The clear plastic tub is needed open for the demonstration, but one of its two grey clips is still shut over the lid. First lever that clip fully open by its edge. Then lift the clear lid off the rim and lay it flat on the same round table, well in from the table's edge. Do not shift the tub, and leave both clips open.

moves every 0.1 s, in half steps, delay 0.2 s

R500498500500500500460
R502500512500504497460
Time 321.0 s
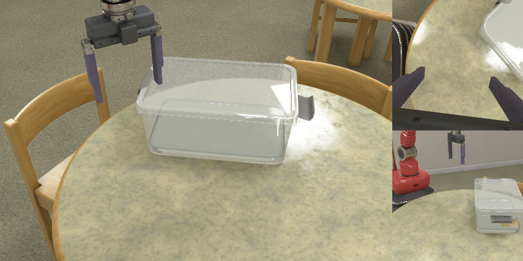C539 R463637452500600499586500550128

R505502529502510496460
R510506551502514493460
R512508567501518489460
R513512581503524488460
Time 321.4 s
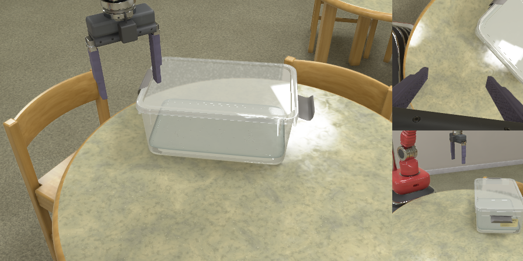C539 R464638458503600500589497545106

R514514591504526486460
R515516596503526485460
R515518596503526485460
R516522594504526486460
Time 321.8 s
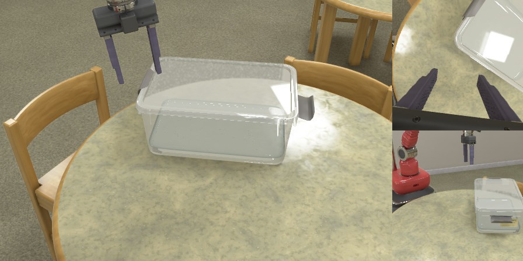C539 R467641474512599500595489529074

R516526594504524486460
R515532590504524486460
R514536588504524486464
R513540581504524486500
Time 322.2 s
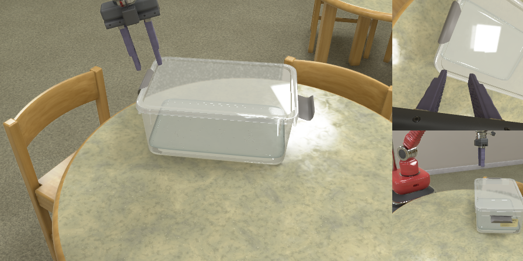C539 R471648498523597498597477508034

R512544570503520488500
R510542554503516490500
R505540542504514492500
R505534529503510495500
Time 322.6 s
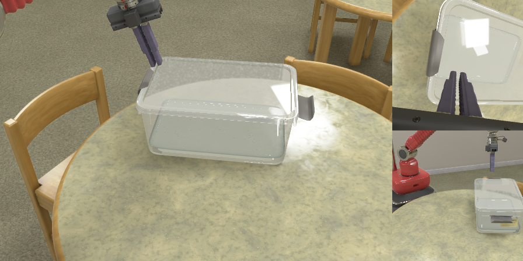C539 R473656512531595496595469494003

R504526518502504496500
R502514509
R500504503
hold
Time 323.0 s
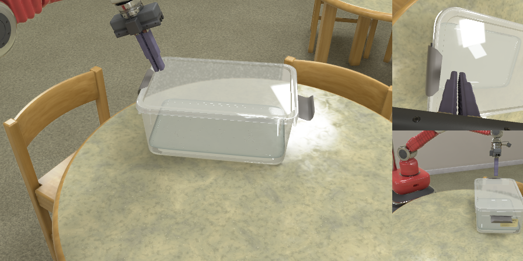C539 R474663518534594495593466487004

hold
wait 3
R500496500
hold
R500496500
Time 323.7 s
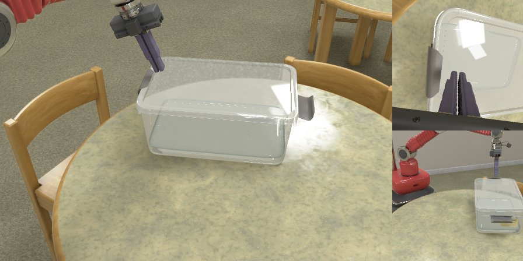C539 R474664518534594496593466488004

hold
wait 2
R500502497
R499506496500502500500
R499506496
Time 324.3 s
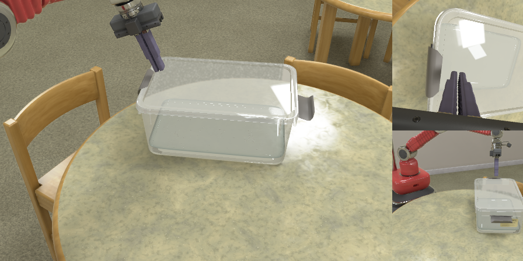C539 R474664517534594496593466488004

R499506496
R498506494
R498506494
R498506497
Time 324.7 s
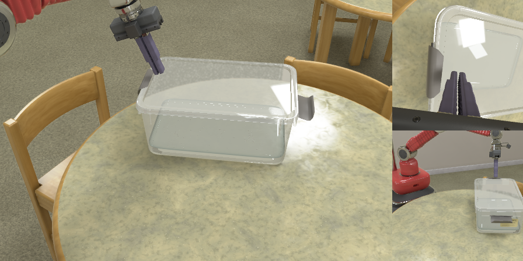C539 R473665517534594495593466487004

R498506497
R499506496
R499506496
R499506496
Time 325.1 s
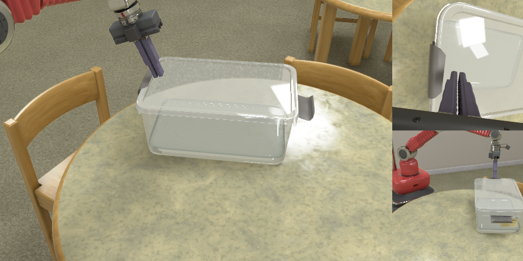C539 R473667516534594495593466487004

R499506498
R500506500
R500506500
R500504500
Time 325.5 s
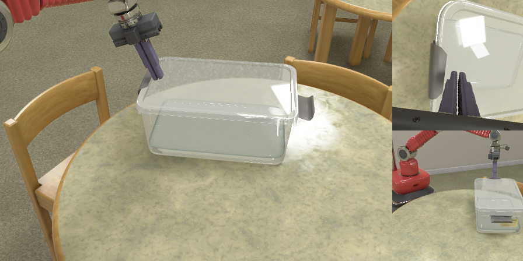C539 R473669515534594495593466487004

R500504500
R500506500
R500506500
R500504500
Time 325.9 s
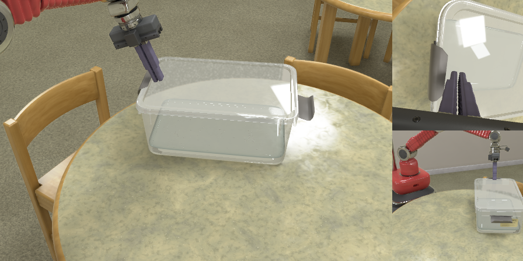C539 R473670515534594495593466487004

R500498500
hold
hold
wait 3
R497494500
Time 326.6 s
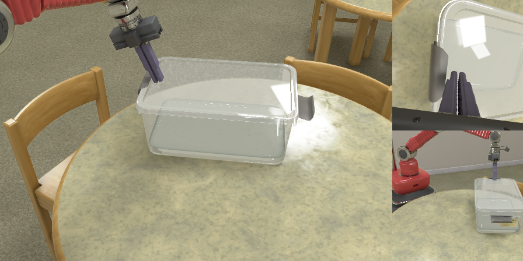C539 R473671515534594495593466487003

R490490500
R486490501
R486494501
R487496500
R488494502
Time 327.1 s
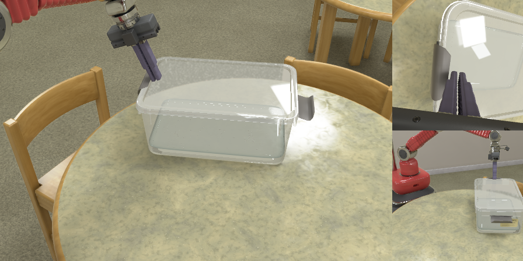C539 R470670516534594495593466487004

R491496502
hold
hold
hold
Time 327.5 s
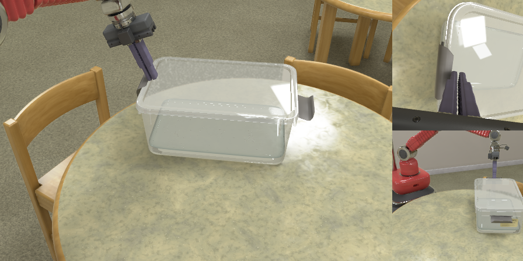C539 R468669516534594495593465487003

R470496504498500491500
R442500508497500480500
R436518510496500470500
R448538508495500465500
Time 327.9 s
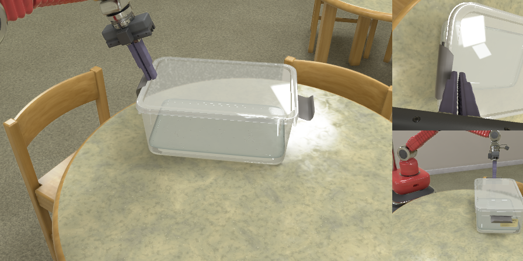C539 R466669516537593495592463487003

R464546506496500463500
R481544502494500464500
R493528501497500477500
R500510500499500496500
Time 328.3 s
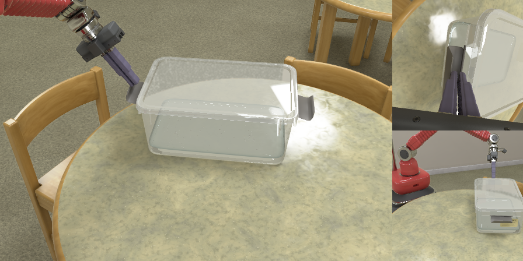C539 R455676518559581492580441489003

R506478498501500514500
R513456497504500527500
R529440495506500533500
R547442491505500535500
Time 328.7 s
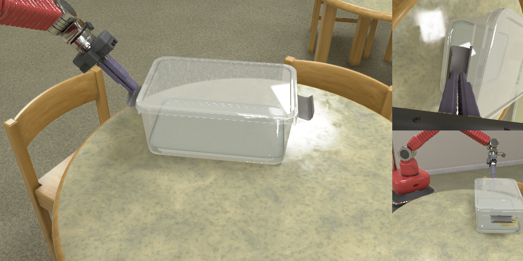C539 R454679518563577491576436490004

R564460490505500535500
R571484490505500532500
R557502491503500520500
R536510494
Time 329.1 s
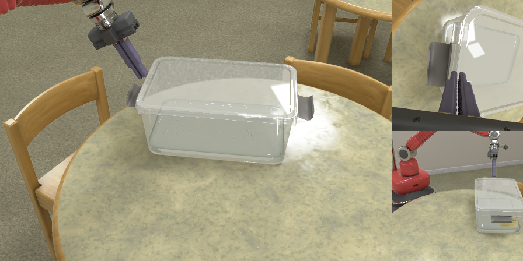C539 R466668516539592494591461487004

R514512499
R502510499
R491506502
R487500503
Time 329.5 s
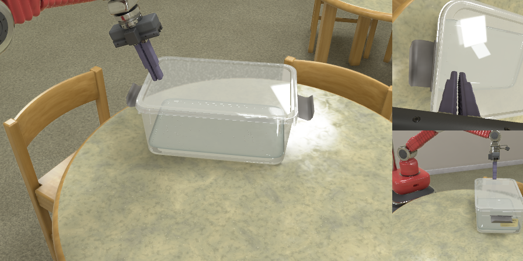C539 R472670515533594495593466487004

R486498501
R487498500
R490498500
hold
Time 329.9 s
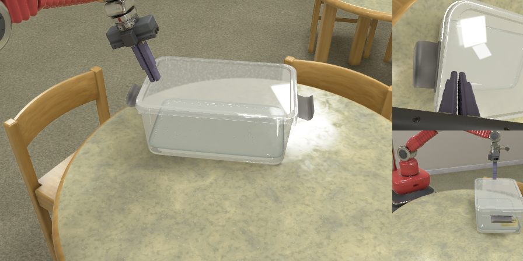C539 R470670516534594495593466487003

R502498499
R506496498500500500500
R504490499498500494500
R500484500497500487500
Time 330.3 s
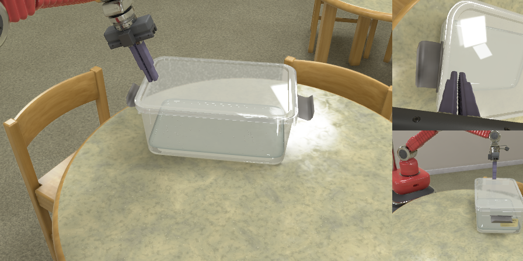C539 R469670516534594495593466487004

R484484502497500477500
R473488504497500467526
R468494505496500463500
R471496502494500464500
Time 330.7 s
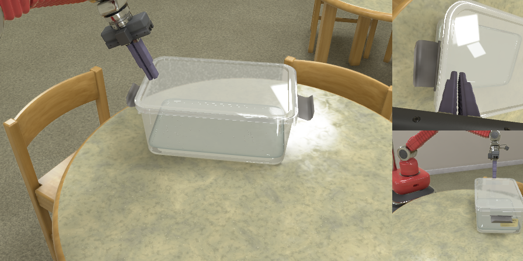C539 R468668516543590494589457487004

R477502503494500464500
R481504502494500464500
R486506501494500464500
R493504501496502463500
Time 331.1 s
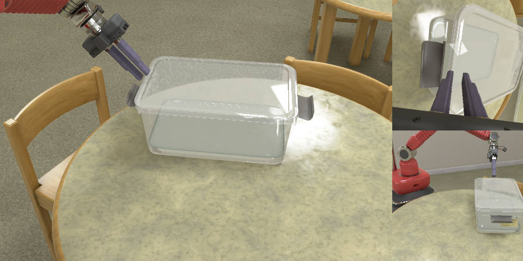C539 R462668517566575491574433490022

R500504500495502461500
R506504498494500464500
R510500497495500471500
R510498497497500477500
